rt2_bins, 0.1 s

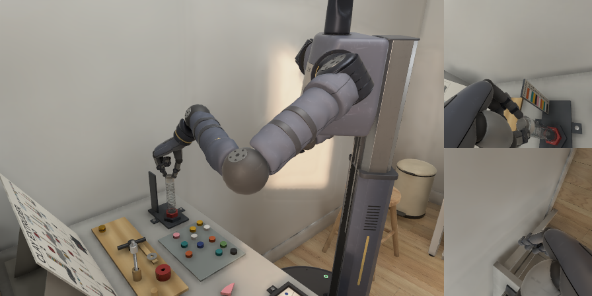R 272 -201 96, 94 32 11, 20 -25 -95, 96, tips 15 -12 123, 21 106 124, 4 106 125, -13 107 122, -28 104 102. L 531 115 171, 0 0 -100, -99 17 0, 7, tips 15 -32 125, 16 -63 126, 7 -45 65, -10 -43 57, -22 -41 52. Base. Camera 279 1027 638, 9 -92 -38, -100 -10 0

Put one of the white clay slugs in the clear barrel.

0 128 128 128 128 128 128 0 128 128 128 128 128 128 128 128 128 128 128 128 128 128 128 128 128 128 128 128 129 230 128 129 128 128 127 128 128 128 128 128 128 128 128 128 128 128 128 128
